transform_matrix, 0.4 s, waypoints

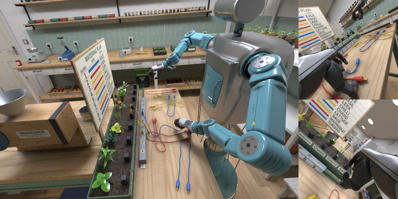R 444 -332 175, 36 0 -93, 93 0 36, 12, tips 17 28 106, 18 66 108, 6 44 74. L 300 89 21, 12 -40 -91, -77 54 -34, 42, tips 15 -8 117, 15 -86 118, 6 -43 74. Base. Camera 479 717 652, 1 -84 -54, -100 3 -7
right matrix: -0.001 0.933 0.360 0.444 1.000 0.002 -0.003 -0.332 -0.004 0.360 -0.933 0.175; gripper: 0.012; thumb: 0.017 0.028 0.106; index: 0.018 0.066 0.108; middle: 0.006 0.044 0.074
left matrix: -0.626 -0.771 0.115 0.300 -0.739 0.540 -0.403 0.089 0.249 -0.338 -0.908 0.021; gripper: 0.042; thumb: 0.015 -0.008 0.117; index: 0.015 -0.086 0.118; middle: 0.006 -0.043 0.074
base: 0.000 0.000 0.000

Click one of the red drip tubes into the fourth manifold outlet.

right thumb: 0.017 0.027 0.107
left matrix: -0.626 -0.771 0.116 0.303 -0.739 0.540 -0.403 0.076 0.248 -0.339 -0.908 0.022; index: 0.016 -0.086 0.118; middle: 0.006 -0.044 0.074
